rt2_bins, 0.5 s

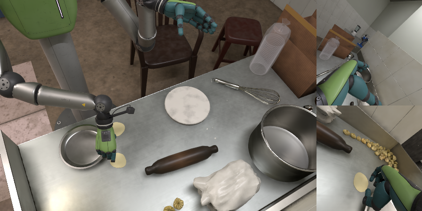R 620 91 40, 4 -1 -100, 97 -25 4, 12, tips 17 28 106, 17 66 108, 6 43 74, -10 40 66, -21 39 59. L 513 445 484, 99 -3 -16, -2 -100 3, 96, tips 15 12 123, 21 -106 124, 4 -106 125, -13 -107 122, -28 -104 102. Camera 1025 75 978, -49 25 -83, 38 92 5

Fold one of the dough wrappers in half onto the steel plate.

0 127 133 119 128 128 128 223 128 128 128 128 128 128 128 128 128 128 128 128 128 128 128 128 128 128 128 128 128 0 128 128 128 128 128 128 128 128 128 128 128 128 128 128 128
